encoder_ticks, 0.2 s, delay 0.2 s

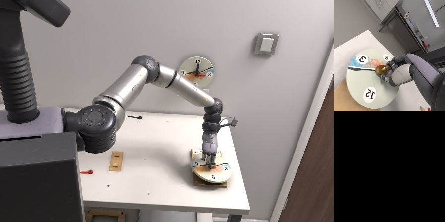R joints 107 31 -60 80 26 -71 121, 183 -548 61, 0 0 -100, -92 39 0, 9, tips 14 26 104, 19 55 106, 4 41 100, -8 36 47. Torso joints 783. Base. Camera -613 -147 830, 81 -23 -54, -24 -97 6
3270,2400,1365,2963,2348,1245,3428,9,14,26,104,19,55,106,4,41,100,-8,36,47,783,0,0,2048

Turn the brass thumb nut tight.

3288,2393,1347,2975,2342,1241,3419,19,14,21,104,17,60,106,4,48,101,-8,36,47,783,0,0,2048
